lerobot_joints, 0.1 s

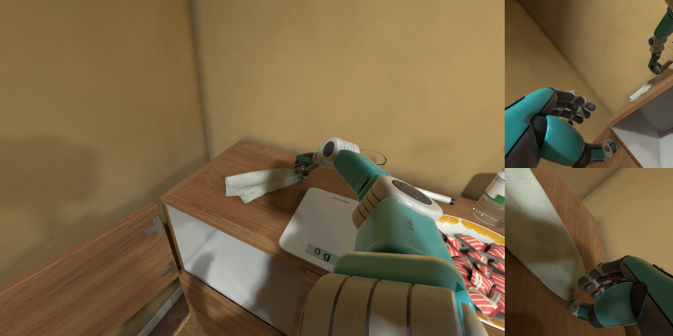R joints -23 70 44 49 90 -41 -29, 235 -592 823, 18 -13 -98, 81 -55 22, 15, tips 10 19 82, 14 43 83, 3 43 83, -9 43 81, -19 45 73. L joints 52 56 -77 118 7 19 58, 290 -9 860, 8 -82 -56, -26 52 -81, 34, tips 10 -9 82, 14 -53 83, 2 -53 83, -8 -54 80, -18 -55 72. Torso joints 269. Head -60 33. Camera 98 -79 1179, 42 -72 -55, -87 -50 0
{"right_j1.pos": -22.6, "right_j2.pos": 70.0, "right_j3.pos": 44.0, "right_j4.pos": 48.7, "right_j5.pos": 90.4, "right_j6.pos": -41.4, "right_j7.pos": -29.0, "right_grip.pos": 24, "right_thumb_x.pos": 9.7, "right_thumb_y.pos": 18.6, "right_thumb_z.pos": 82.3, "right_index_x.pos": 13.9, "right_index_y.pos": 43.4, "right_index_z.pos": 83.1, "right_middle_x.pos": 2.8, "right_middle_y.pos": 43.4, "right_middle_z.pos": 82.9, "right_ring_x.pos": -8.5, "right_ring_y.pos": 43.4, "right_ring_z.pos": 80.6, "right_little_x.pos": -18.6, "right_little_y.pos": 44.6, "right_little_z.pos": 72.5, "left_j1.pos": 52.3, "left_j2.pos": 55.5, "left_j3.pos": -77.3, "left_j4.pos": 117.7, "left_j5.pos": 7.1, "left_j6.pos": 19.2, "left_j7.pos": 58.0, "left_grip.pos": 54, "left_thumb_x.pos": 9.6, "left_thumb_y.pos": -8.9, "left_thumb_z.pos": 81.9, "left_index_x.pos": 14.0, "left_index_y.pos": -53.3, "left_index_z.pos": 82.6, "left_middle_x.pos": 2.4, "left_middle_y.pos": -52.8, "left_middle_z.pos": 82.8, "left_ring_x.pos": -8.3, "left_ring_y.pos": -53.7, "left_ring_z.pos": 80.3, "left_little_x.pos": -18.3, "left_little_y.pos": -54.9, "left_little_z.pos": 72.3, "t1.pos": 268.9, "pan.pos": -60.0, "tilt.pos": 33.0}

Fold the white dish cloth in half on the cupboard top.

{"right_j1.pos": -28.7, "right_j2.pos": 68.3, "right_j3.pos": 51.8, "right_j4.pos": 55.4, "right_j5.pos": 86.4, "right_j6.pos": -42.3, "right_j7.pos": -24.6, "right_grip.pos": 29, "right_thumb_x.pos": 9.7, "right_thumb_y.pos": 17.5, "right_thumb_z.pos": 82.3, "right_index_x.pos": 13.9, "right_index_y.pos": 45.1, "right_index_z.pos": 83.0, "right_middle_x.pos": 2.8, "right_middle_y.pos": 45.4, "right_middle_z.pos": 82.9, "right_ring_x.pos": -8.5, "right_ring_y.pos": 44.7, "right_ring_z.pos": 80.6, "right_little_x.pos": -18.6, "right_little_y.pos": 46.5, "right_little_z.pos": 72.5, "left_j1.pos": 52.3, "left_j2.pos": 55.5, "left_j3.pos": -77.3, "left_j4.pos": 117.7, "left_j5.pos": 7.1, "left_j6.pos": 19.2, "left_j7.pos": 58.0, "left_grip.pos": 55, "left_thumb_x.pos": 9.7, "left_thumb_y.pos": -8.8, "left_thumb_z.pos": 81.9, "left_index_x.pos": 13.9, "left_index_y.pos": -52.9, "left_index_z.pos": 82.6, "left_middle_x.pos": 2.4, "left_middle_y.pos": -53.1, "left_middle_z.pos": 82.8, "left_ring_x.pos": -8.2, "left_ring_y.pos": -53.3, "left_ring_z.pos": 80.3, "left_little_x.pos": -18.3, "left_little_y.pos": -54.8, "left_little_z.pos": 72.3, "t1.pos": 268.8, "pan.pos": -59.9, "tilt.pos": 33.1}
